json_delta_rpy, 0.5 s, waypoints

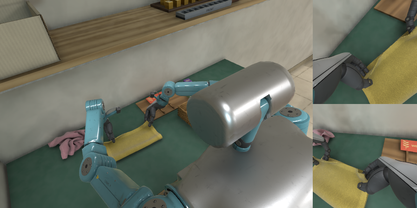R 586 -15 41, -42 61 -67, 85 0 -53, 18, tips 15 31 124, 21 64 125, 4 63 125. L 607 184 40, -53 1 -85, -84 9 53, 20, tips 15 -30 124, 21 -65 125, 4 -64 125. Base. Camera -37 298 794, 64 -38 -66, -55 -83 -6

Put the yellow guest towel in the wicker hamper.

{"right": {"position": {"x": 6.7, "y": 0.2, "z": 2.3}, "rotation": {"roll": -0.2, "pitch": -1.1, "yaw": 0.0}, "grip": 0.35, "thumb": {"thumb_x": 0.0, "thumb_y": -10.4, "thumb_z": 0.4}, "index": {"index_x": 0.1, "index_y": 9.4, "index_z": 0.3}, "middle": {"middle_x": 0.0, "middle_y": 10.4, "middle_z": 0.0}}, "left": {"position": {"x": 6.7, "y": -0.7, "z": 2.6}, "rotation": {"roll": -0.1, "pitch": -0.1, "yaw": 0.0}, "grip": 0.37, "thumb": {"thumb_x": 0.0, "thumb_y": 10.5, "thumb_z": 0.0}, "index": {"index_x": 0.7, "index_y": -9.4, "index_z": 0.0}, "middle": {"middle_x": 0.0, "middle_y": -10.4, "middle_z": 0.0}}, "base": {"forward": 0.1, "left": -0.4, "turn_left": 0.0}}
